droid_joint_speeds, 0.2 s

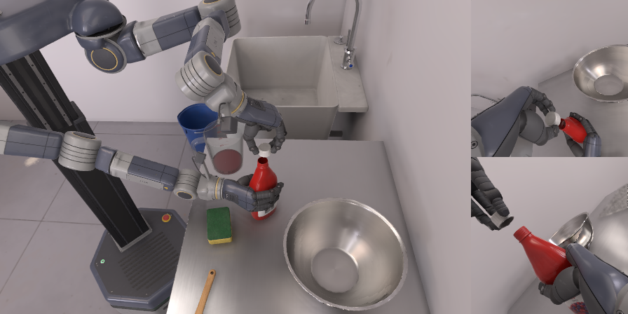R joints -65 54 59 25 -39 22 72, 545 371 116, 24 97 -10, 96 -23 14, 20, tips 18 26 124, 20 68 124, 3 53 128, -13 58 120, -27 66 109. L joints 51 100 -83 89 63 -103 97, 537 344 262, 0 0 -100, -43 -90 0, 23, tips 15 -27 124, 23 -65 125, 6 -65 125, -10 -42 56, -22 -42 51. Torso joints 667. Camera 906 17 793, -55 37 -75, 62 78 -8

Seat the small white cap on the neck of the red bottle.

[-0.01, 0.00, 0.00, 0.02, 0.01, -0.01, 0.00, 0.95, 0.000, 0.000, 0.000, 0.000, 0.000, 0.000, 0.000, 0.000, 0.000, 0.000, 0.000, 0.000, 0.000, 0.000, 0.000, -0.08, 0.01, 0.00, 0.03, 0.00, -0.07, 0.13, 0.92, 0.000, 0.000, 0.000, 0.000, 0.000, 0.000, 0.000, 0.000, 0.000, 0.000, 0.000, 0.000, 0.000, 0.000, 0.000, -0.001]
